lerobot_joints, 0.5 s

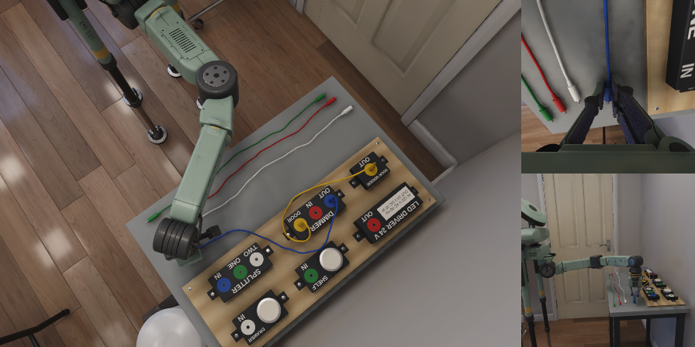R joints -9 95 83 62 86 97 -131, 820 -256 19, -2 -5 -100, 97 -22 -1, 11. Torso joints 571. Base. Camera 983 -157 1011, -21 16 -96, 60 80 0
{"j1.pos": -9.0, "j2.pos": 95.5, "j3.pos": 82.8, "j4.pos": 62.0, "j5.pos": 85.8, "j6.pos": 97.1, "j7.pos": -130.9, "grip.pos": 9, "t1.pos": 570.9, "forward.pos": 0.0, "left.pos": 0.0, "turn_left.pos": 0.0}

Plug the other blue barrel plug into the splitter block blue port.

{"j1.pos": -2.1, "j2.pos": 102.4, "j3.pos": 86.7, "j4.pos": 55.1, "j5.pos": 89.2, "j6.pos": 103.4, "j7.pos": -118.6, "grip.pos": 0, "t1.pos": 570.9, "forward.pos": 0.0, "left.pos": -0.1, "turn_left.pos": 0.0}
